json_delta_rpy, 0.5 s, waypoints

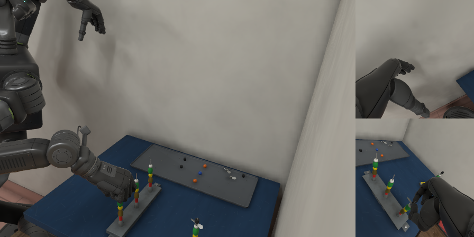R 193 -589 127, 14 9 -99, 85 -53 7, 0, tips 18 36 106, 19 54 109, 7 44 67, -10 42 60, -22 40 54. L 298 -96 469, 1 10 -99, -85 -52 -6, 96, tips 15 12 123, 21 -106 124, 4 -106 125, -13 -107 122, -28 -104 102. Base. Camera -31 -1172 693, 50 74 -45, 84 -54 6

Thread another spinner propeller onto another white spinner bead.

{"right": {"position": {"x": 0.5, "y": 0.1, "z": 12.8}, "grip": 0.13, "thumb": {"thumb_x": -0.1, "thumb_y": -8.2, "thumb_z": 0.9}, "index": {"index_x": -1.2, "index_y": 11.6, "index_z": -0.2}, "middle": {"middle_x": 0.0, "middle_y": 0.0, "middle_z": 2.0}, "ring": {"ring_x": 0.0, "ring_y": -1.0, "ring_z": 5.3}, "little": {"little_x": 0.0, "little_y": -1.0, "little_z": 4.0}}, "left": {"position": {"x": 0.0, "y": -0.1, "z": 0.1}, "rotation": {"roll": 0.0, "pitch": 0.1, "yaw": 0.0}}, "base": {"forward": 0.1, "left": 0.0, "turn_left": 0.0}}
